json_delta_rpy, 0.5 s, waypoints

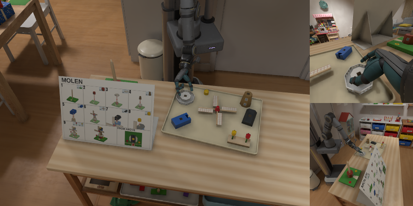R 510 -137 53, 72 20 -67, 27 -96 0, 37, tips 13 5 105, 13 74 106, 5 37 62. Base. Camera 1433 -417 1055, -66 9 -75, 18 98 -5

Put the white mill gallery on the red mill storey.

{"arm": {"position": {"x": 0.4, "y": 0.2, "z": -29.8}, "rotation": {"roll": 0.0, "pitch": -0.1, "yaw": 0.1}, "grip": 0.46, "thumb": {"thumb_x": 0.0, "thumb_y": -0.1, "thumb_z": 0.0}, "index": {"index_x": 0.0, "index_y": -0.4, "index_z": 0.0}, "middle": {"middle_x": 0.0, "middle_y": 0.0, "middle_z": 0.1}}}
